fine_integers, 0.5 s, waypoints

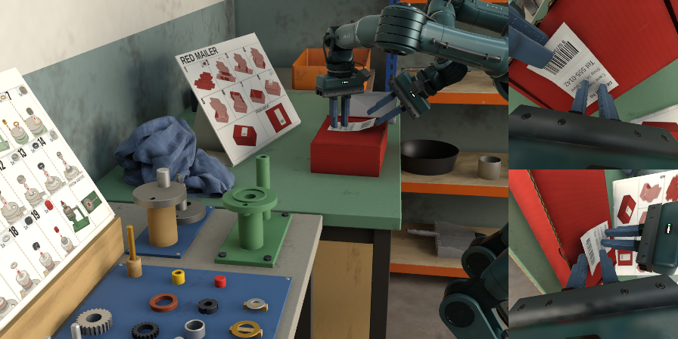R 405 174 107, 78 20 -60, 58 14 80, 22. L 492 197 87, 0 0 -100, 65 76 0, 18. Base. Camera -73 1622 523, 47 -82 -34, -87 -49 -3
40500,17432,10739,14760,18918,9539,2204,49224,19698,8744,10868,29443,-25,1766,0,0,0

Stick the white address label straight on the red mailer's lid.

37453,16592,11531,15819,20285,7905,2204,49260,19722,8173,10915,29482,-104,1768,16,0,1
